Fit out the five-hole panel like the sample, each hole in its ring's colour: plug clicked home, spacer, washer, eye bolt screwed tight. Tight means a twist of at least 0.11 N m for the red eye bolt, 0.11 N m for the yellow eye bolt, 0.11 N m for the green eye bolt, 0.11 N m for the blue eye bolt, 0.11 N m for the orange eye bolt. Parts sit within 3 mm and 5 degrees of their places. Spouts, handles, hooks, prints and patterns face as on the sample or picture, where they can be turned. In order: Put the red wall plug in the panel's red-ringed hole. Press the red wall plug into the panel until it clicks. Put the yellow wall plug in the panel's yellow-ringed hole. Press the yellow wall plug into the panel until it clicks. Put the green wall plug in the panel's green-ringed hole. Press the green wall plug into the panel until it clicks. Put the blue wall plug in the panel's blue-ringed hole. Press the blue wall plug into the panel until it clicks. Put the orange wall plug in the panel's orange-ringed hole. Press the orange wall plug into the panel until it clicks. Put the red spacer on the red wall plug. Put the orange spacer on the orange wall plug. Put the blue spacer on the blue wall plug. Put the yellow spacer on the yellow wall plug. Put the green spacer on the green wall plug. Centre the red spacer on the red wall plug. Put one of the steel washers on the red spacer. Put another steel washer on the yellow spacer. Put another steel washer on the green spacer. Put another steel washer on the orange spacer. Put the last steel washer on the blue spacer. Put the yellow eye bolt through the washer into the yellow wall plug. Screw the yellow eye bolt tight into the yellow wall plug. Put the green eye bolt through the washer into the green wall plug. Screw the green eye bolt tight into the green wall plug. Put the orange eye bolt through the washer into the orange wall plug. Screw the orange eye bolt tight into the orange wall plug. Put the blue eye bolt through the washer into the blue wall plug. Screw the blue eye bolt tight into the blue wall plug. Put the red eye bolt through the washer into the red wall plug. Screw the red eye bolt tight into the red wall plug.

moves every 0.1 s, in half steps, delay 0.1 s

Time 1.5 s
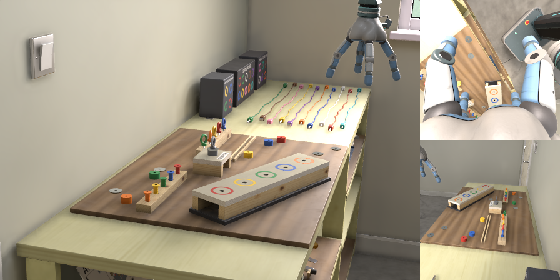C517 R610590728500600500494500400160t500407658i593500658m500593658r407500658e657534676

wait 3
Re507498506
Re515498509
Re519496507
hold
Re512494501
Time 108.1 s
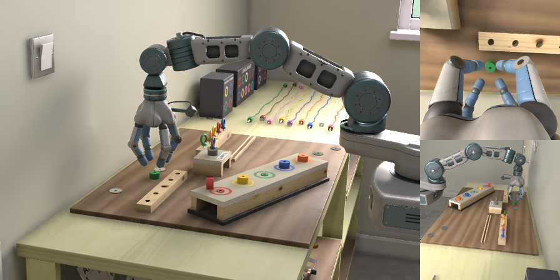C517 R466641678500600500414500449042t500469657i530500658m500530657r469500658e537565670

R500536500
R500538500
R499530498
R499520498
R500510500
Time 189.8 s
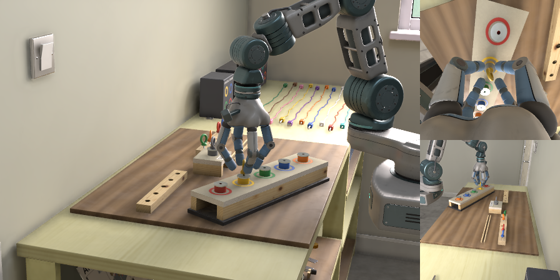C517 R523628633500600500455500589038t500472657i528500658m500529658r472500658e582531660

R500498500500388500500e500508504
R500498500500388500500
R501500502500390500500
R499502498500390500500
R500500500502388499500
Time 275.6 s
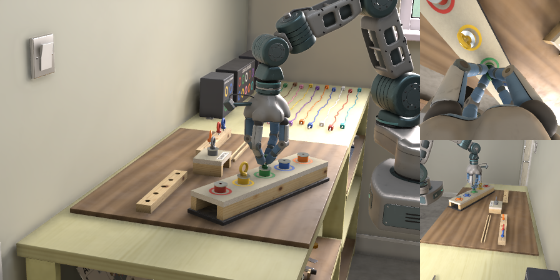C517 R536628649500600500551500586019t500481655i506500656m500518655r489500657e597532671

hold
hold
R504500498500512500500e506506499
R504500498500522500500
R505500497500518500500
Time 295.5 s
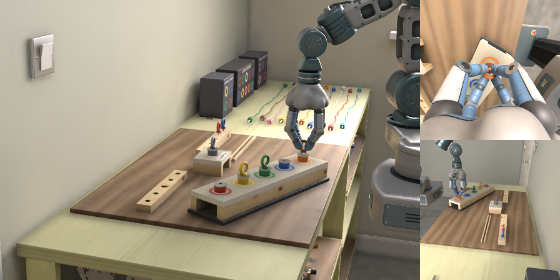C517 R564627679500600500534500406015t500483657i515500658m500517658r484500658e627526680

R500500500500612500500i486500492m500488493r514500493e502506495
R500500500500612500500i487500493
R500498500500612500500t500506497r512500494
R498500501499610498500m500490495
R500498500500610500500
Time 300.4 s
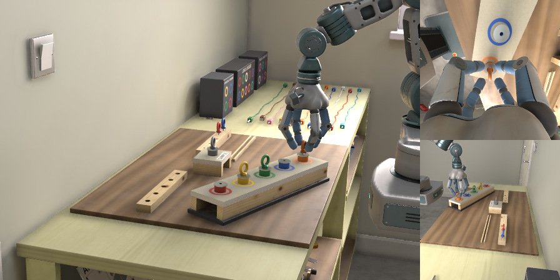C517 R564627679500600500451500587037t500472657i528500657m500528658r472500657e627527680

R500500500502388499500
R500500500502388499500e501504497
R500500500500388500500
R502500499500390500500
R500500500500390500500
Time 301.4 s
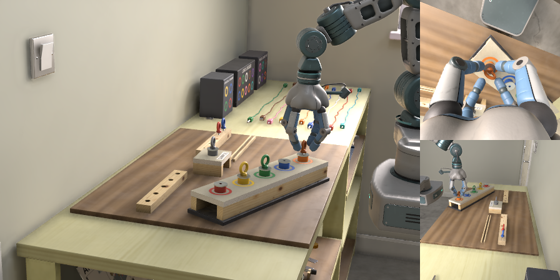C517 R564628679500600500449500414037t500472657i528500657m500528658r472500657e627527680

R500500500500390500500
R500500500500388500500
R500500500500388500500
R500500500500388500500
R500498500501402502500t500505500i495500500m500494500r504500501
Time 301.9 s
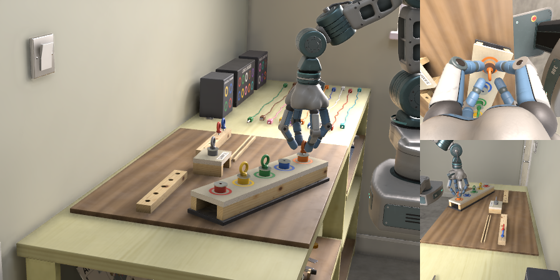C517 R564628679500600500548500412037t500472657i528500657m500528658r472500657e626527680

R500498500501424502500
R500500500502452499500t500505500r504500500
Rt500505500i495500500m500494500r506500500
Rt500505500i495500500m500494500r506500500
Rt500505500i499500500m500494500r502500500
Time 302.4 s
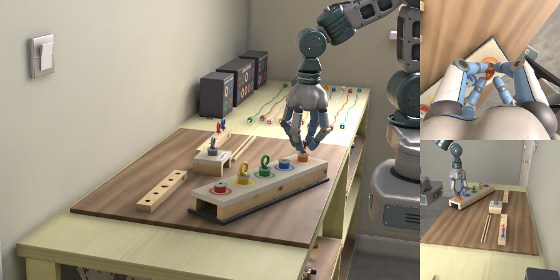C517 R564628679500600500584500445024t500478657i523500658m500521658r477500658e626527680

R500500500500518500500t500505500i500500499m500494499r500500499
R500500500500546500500t500505500m500494500
R500500500500574500500t500505500m500495500
R500500500500596500500t500505500m500495500
R500500500500608500500t500505500m500495500
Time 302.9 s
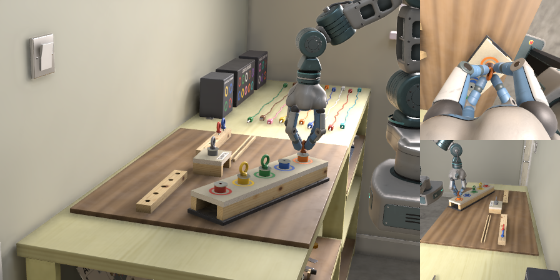C517 R564627679500600500555500416008t500486658i523500657m500513658r477500657e626527680

R500500500500612500500t500501499i499500499m500497498r502500499
R500502500500612500500t500504497i494500497m500492495r507500497
R500500500500612500500t500506496i490500496m500488493r511500496
R500500500500612500500t500507496i489500496m500488493r511500495e504506494
R500498500500612500500i492500497
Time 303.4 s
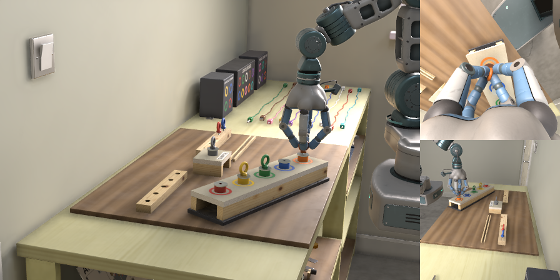C517 R564628679501600500456500410003t500488657i520500655m500510657r481500656e626527680

R502498499501612502500r508500496
R498500501500610500500r509500496
R500498500498612501500
R501498502498612501500
R501498502500612500500
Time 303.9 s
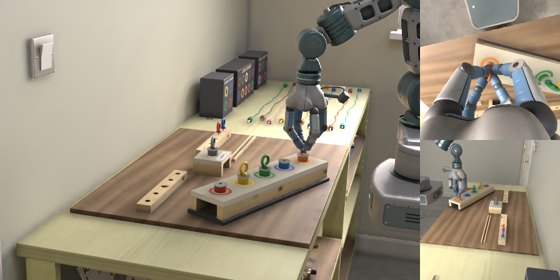C517 R564628679500600500400500493002t500489656i519500656m500510656r481500656e627527680

R500498500500612500500
R501498502500612500500
R501498502500612500500
R501498502500612500500e504504494
R501498502500612500500i492500496m500491495
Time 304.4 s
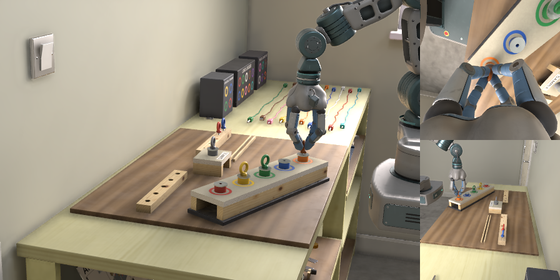C517 R564628679500600500443500582002t500489656i519500656m500510656r481500656e627528679

R502498499501612502500
R500500500500612500500
R503498501500612500500
R503498501500610500500
R502498499500610500500
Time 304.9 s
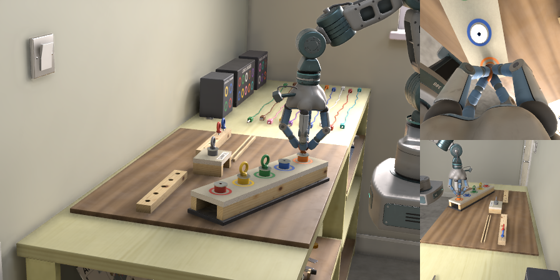C517 R564628679500600500542500591002t500489656i519500655m500510656r481500656e627528679

R502498499500612500500e506506493
R502498499500604500500
R502498499501588502500
R500498500500558500500
R502498499500526500500
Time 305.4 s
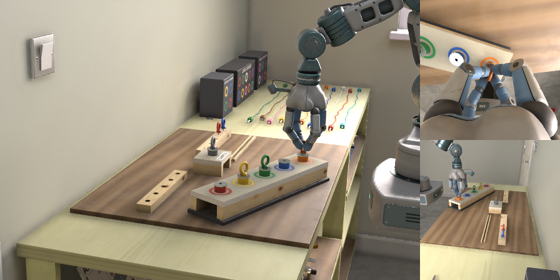C517 R564628679500600500598500522002t500489656i519500655m500510656r481500656e628529678

hold
hold
R502498499500498500500t500503498i494500497m500493496r507500497
R502498499500492500500t500501499i498500499m500498499r502500499
R500498500500468500500t500499500i501500500m500501500r499500500
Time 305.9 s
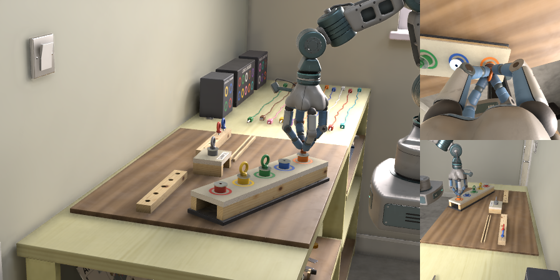C517 R564628679500600500598500518003t500488656i519500655m500510657r481500656e628529678

R500498500500442500500t500497500i503500500m500503500r497500500
R500500500500416500500t500495500i505500500m500505500r495500500
R500500500500398500500t500484500i513500501m500518500r487500500
R500500500500390500500t500487501i515500501r486500501
R500500500500388500500i512500501m500512501r492500501
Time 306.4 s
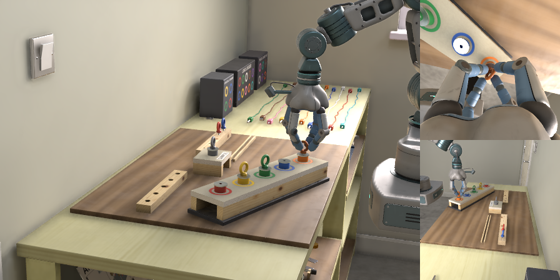C517 R564628679500600500557500582029t500475657i531500657m500523657r470500657e627528679

R500500500500388500500t500497501i501500501r501500501
R500500500500388500500i494500500r506500500
R500500500502388499500i492500500
R500500500502390499500r503500500
R500500500500390500500
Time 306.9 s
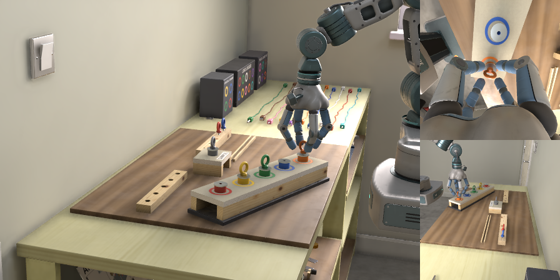C517 R564628679500600500457500590037t500472658i529500657m500528658r472500657e627527679

R500500500500388500500
R500500500500388500500e501504497
R499500498500388500500
R502498499502390499500
R500500500502390499500
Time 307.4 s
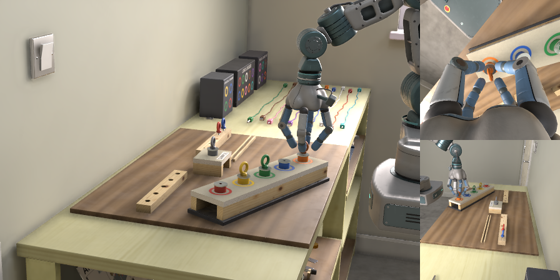C517 R564628679500600500400500509037t500472658i528500657m500528658r472500657e627527679

R498500501500388500500
R500500500500388500500
R500500500502388499500
R500500500502388499500
R500500500500388500500
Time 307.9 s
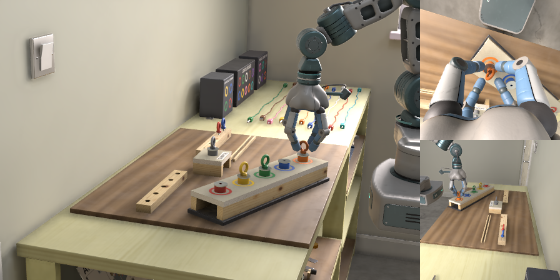C517 R564628679500600500442500418037t500472658i528500657m500528658r472500657e627527680

R500500500500390500500
R499500498500390500500
R500500500502388499500
R500500500502388499500
R500500500500390500500
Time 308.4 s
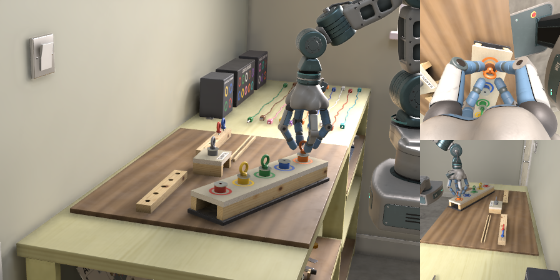C517 R564628679500600500550500414037t500472658i528500657m500528658r472500657e626527680

R500498500500390500500
R500498500500392500500t500505500i496500501m500494500r505500500
R500500500500406500500
R500502500500426500500t500505500i496500500m500494500r505500500
R500500500500460500500t500505500i494500500m500494500r505500500
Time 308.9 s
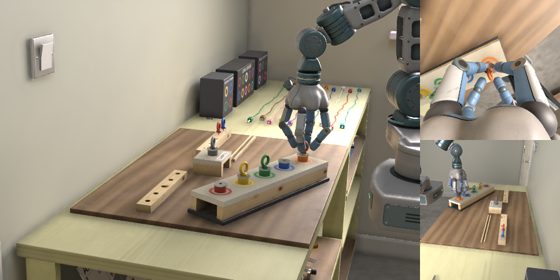C517 R564628679500600500597500476027t500477658i524500658m500523658r476500657e626526680

Rt500505500i494500500m500494500r505500500
Rt500505500m500494500r505500500
R500500500500508500500t500501500i494500500m500494500r505500500
R500500500500532500500i494500500m500499499r505500500
R500500500500558500500i494500500r505500500
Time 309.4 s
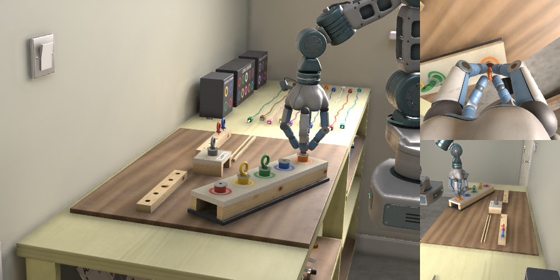C517 R564628679500600500596500471020t500480658i517500658m500518659r483500658e626526680

R500500500500584500500i494500500r505500500
R500500500500602500500i494500500r505500500
R500500500500610500500i494500499r503500499
R500500500500612500500t500504498i496500498m500494498r504500498
R500500500500612500500t500508496i493500495m500489495r508500495
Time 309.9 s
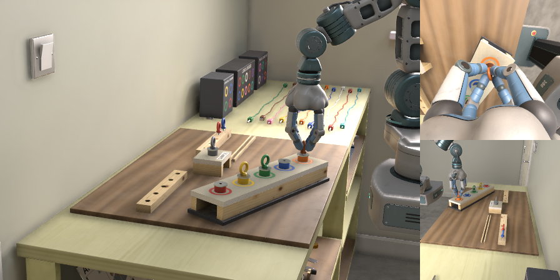C517 R564628679500600500535500406021t500480658i511500658m500519658r487500658e626526680

R500500500500610500500t500511495i489500492m500485493r512500493e501504493
R500500500500610500500t500510496
R499500498501612497500i489500494r510500495
R500498500500612500500t500508496
R500500500500612500500
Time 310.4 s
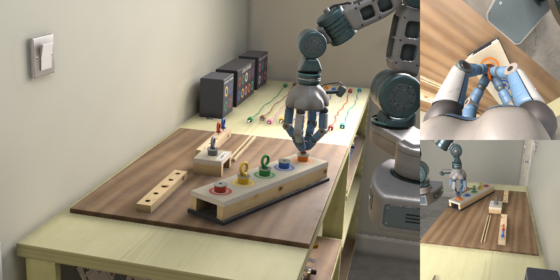C517 R564628679500600500437500422018t500481657i511500657m500518658r489500657e626527679

R500498500500612500500
R500498500500612500500e499500503
R500500500500612500500
R501498502500612500500
R500500500500612500500
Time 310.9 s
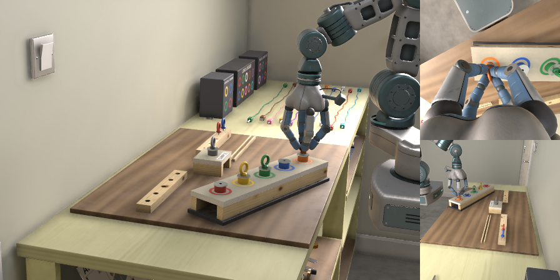C517 R564628679500600500401500515018t500481657i511500657m500518658r489500657e627527679

R500500500500612500500
R501498502498612501500e495492513
R501498502498610501500e497496512
R503500501498614501500e500500504
R500500500499614498500e502504499
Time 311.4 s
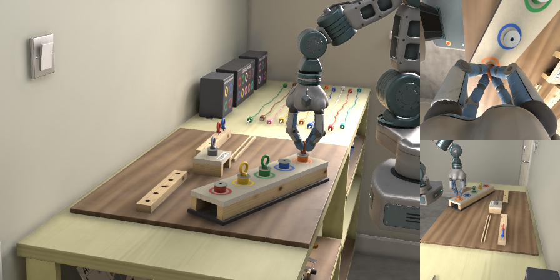C517 R564628679500600500462500593018t500481657i511500657m500518658r489500657e626527680

R502498499500612500500e500500500
R500500500500612500500e502500499
R502498499500612500500e502498504
R500500500500612500500
R503500501501612502500
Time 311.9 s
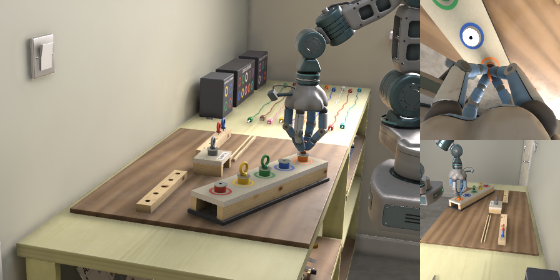C517 R564628679500600500561500579018t500481657i511500657m500518658r489500657e626527680

R500500500500608500500
R500498500500592500500
R502498499500572500500
R502500499500542500500
Re508504494
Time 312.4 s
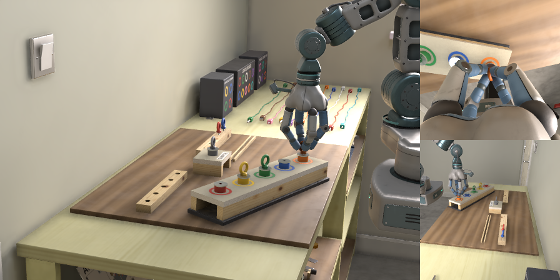C517 R564628679500600500599500517018t500481657i511500657m500518658r489500657e626526680

Re509506496
Re509506496
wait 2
R500498500500498500500t500506498i492501496m501489495r506501497
R500498500500494500500t500502500i497500499m500496499r502500499
R500500500501480502500t500499500i501500500m500501500r499500500
R502500499501462502500t500497500i503500500m500503500r497500500
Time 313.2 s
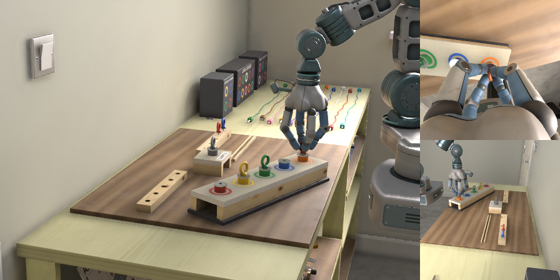C517 R564628679500600500598500520019t500481658i511500658m500518658r488500657e626526680

R502500499500430500500t500495499i505500499m500505499r495500499
R500500500499404498500t500489499i518500499m500511499r484500499
R498500501500392500500t500492500i519500499m500508500r482500500
R498500501500388500500t500497500i518500499m500505500r485500500
R500500500500388500500i505500500r495500500
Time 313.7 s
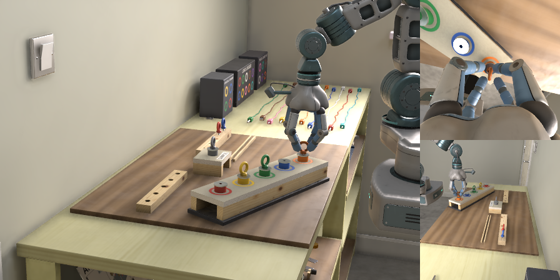C517 R564628679500600500556500583038t500471657i528500657m500528657r472500657e626526680

R500500500500388500500i499500500r501500500
R500500500500388500500i496500501
R500498500500388500500
R500498500500388500500
R500500500500390500500i499500500
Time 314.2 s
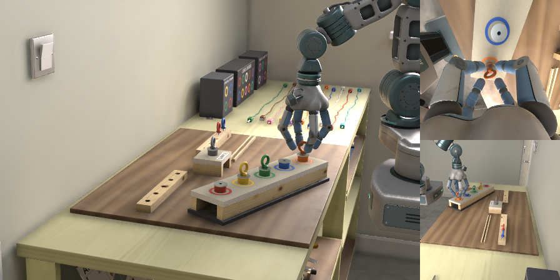C517 R564628679500600500456500590037t500472657i529500657m500528657r471500657e626526680

R500500500500390500500r501500501
R500500500502388499500
R500500500502388499500
R500500500500388500500
R500500500499390498500
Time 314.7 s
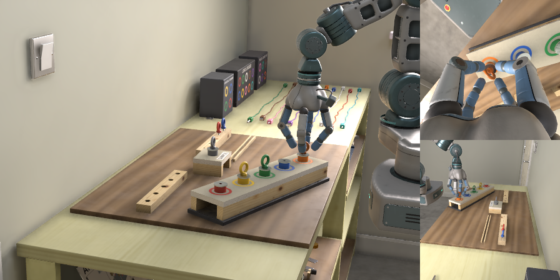C517 R564628679500600500400500508037t500472657i529500657m500528657r472500658e626526680

R500500500502390499500
R499500498500388500500
R500500500500388500500
R500500500500388500500
R500500500500388500500
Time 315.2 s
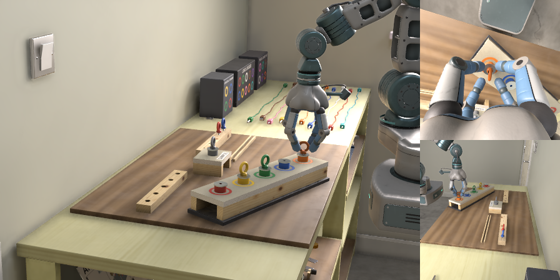C517 R564628679500600500451500413037t500472657i529500657m500528657r472500658e626526680

R500500500500390500500
R500500500500390500500
R500500500501388502500
R500500500501388502500
R500500500502388499500
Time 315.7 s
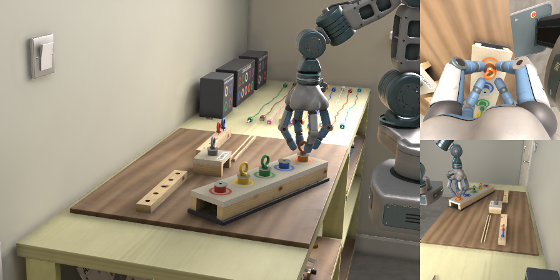C517 R564628679500600500542500409037t500472657i529500657m500528657r472500658e626526680

R500500500502394499500t500504501i495500500m500495500r506500500
R500500500500418500500
R502500499500448500500t500504500i495500500r506500499
R500500500500476500500t500506500i495500500m500495500r506500500
Rt500506500i495500500m500495500r506500500
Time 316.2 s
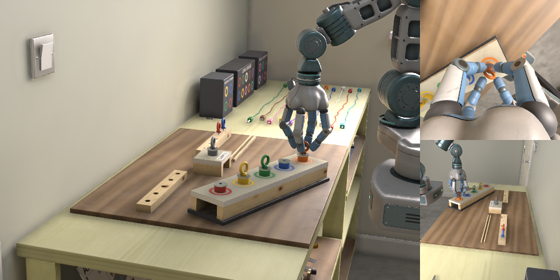C517 R564628679500600500592500461028t500476658i524500657m500523657r478500658e626526680

Rt500500499i495500500m500495500r505500500
R500500500500506500500t500499499i495500500m500500499r506500500
R500500500500518500500i495500500m500500499r506500500
R500500500500534500500i495500500
R500500500500564500500i495500500r506500500
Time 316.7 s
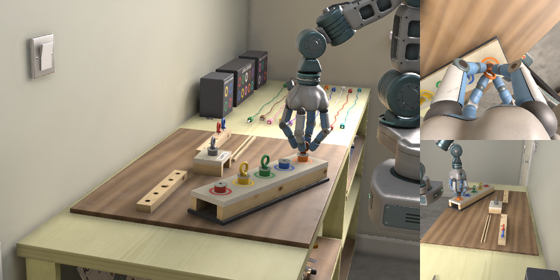C517 R564628679500600500586500450027t500477657i516500658m500522657r487500658e626526680

R500500500500594500500i495500500r506500500
R500500500500610500500i495500500r501500499
R500500500500612500500t500502499i496500498m500497499r505500497
R500500500500612500500t500505498i492500495m500492497r509500494
R500500500500612500500t500508496i489500492m500488494r514500492
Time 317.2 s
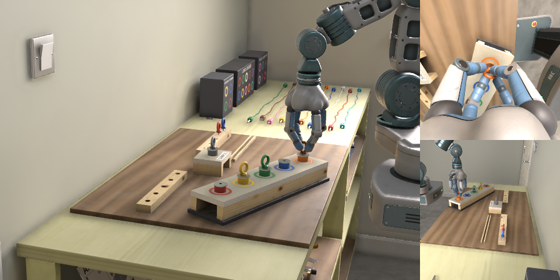C517 R564628679500600500518500402025t500478657i512500658m500521657r488500658e626527680

R500500500500612500500
R501498502500612500500t500505498m500491496
R501498502500612500500i491500495r511500494e501500506
R501498502500612500500
R503498501500612500500
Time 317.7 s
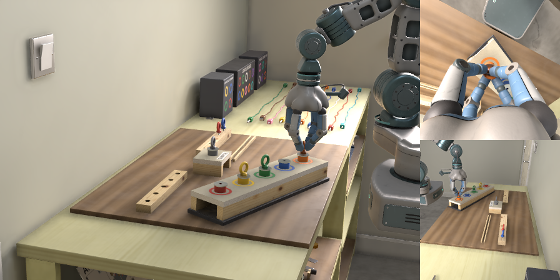C517 R564629679500600500424500435020t500480656i511500656m500519656r490500657e626527680

R500498500499610498500
R501498502500610500500
R501498502501612502500
R500498500500612500500
R502498499500612500500
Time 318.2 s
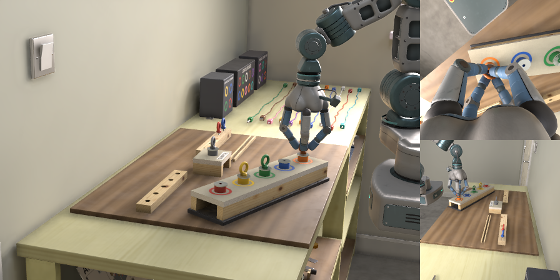C517 R564629679500600501405500532020t500480656i511500656m500519656r490500657e626527680

R502498499500612500500
R502498499500612500500
R502498499498612501500
R502498499498612501500
R502498499500610500500
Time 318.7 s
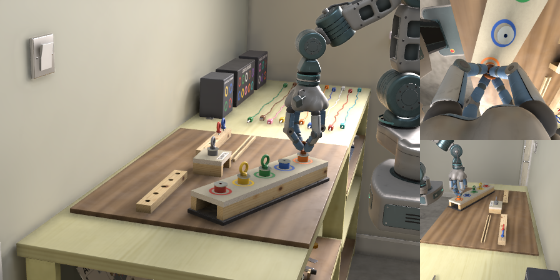C517 R564629679500600500480500598020t500480656i511500656m500519656r490500657e626527680

R500498500500610500500
R500498500500612500500
R502498499500612500500
R500498500500612500500
R500498500500606500500
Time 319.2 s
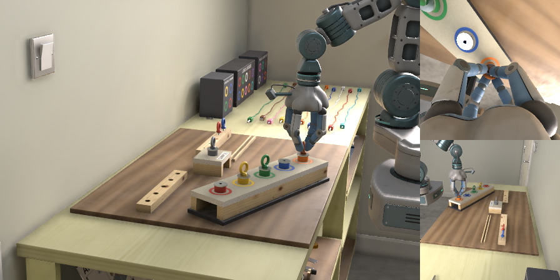C517 R564629679500600500574500567020t500480656i511500656m500519656r490500657e626527680

R500498500500580500500t500505498i492500496m501491496e501498506
R500498500500548500500
R502498499501522502500
R499498498500508500500i493500497m501493497r510500495
Rt500504498i494500497m501494497r509500495
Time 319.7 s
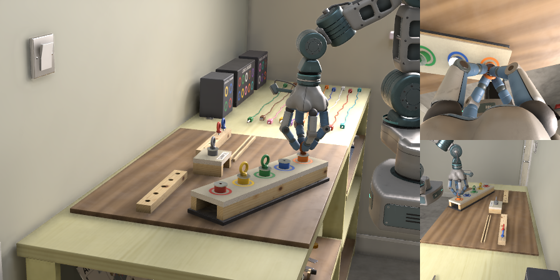C517 R564629679500600500598500521019t500480656i511500656m500518656r490500657e626526680

Rt500503499i495500498m501495498r507500496
Rt500502499i496500498m501496498r506500497
R500498500500498500500t500501500i499500499m500498499r502500499
R500498500500494500500t500499500i501500500m500501500r499500500
R500500500500484500500t500497500i503500500m500503500r497500500
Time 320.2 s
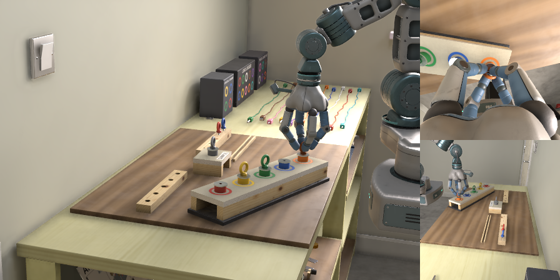C517 R564629679500600500598500522022t500479657i512500657m500519656r489500658e626526680

R500500500500468500500t500495500i505500500m500505500r495500500
R500500500500436500500t500490500i516500500m500510500r481500499
R500500500500406500500t500491501i514500501m500510501r483500500
R500500500500392500500t500497501m500504501r488500500
R500498500500388500500t500502501
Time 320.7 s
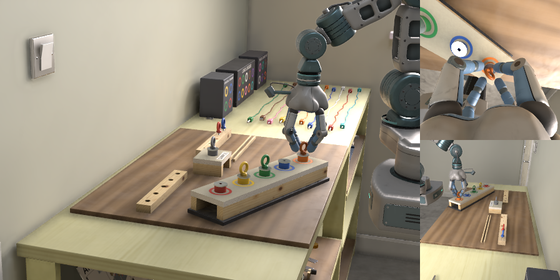C517 R564629679500600500564500577042t500469657i527500657m500530657r473500657e626526680

R500498500500388500500
R500500500500388500500
R500500500500388500500
R500500500500388500500
R500500500500390500500
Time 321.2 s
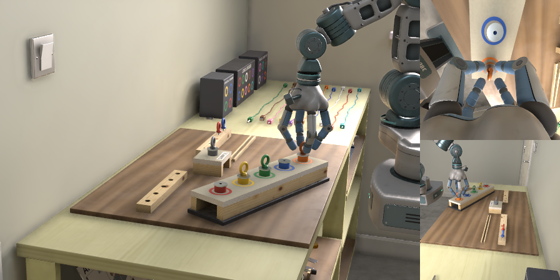C517 R564628679500600500465500594037t500472658i528500658m500528657r472500657e626526680

R500500500500390500500
R500500500502388499500
R500500500502388499500
R500498500500388500500
R500498500500388500500
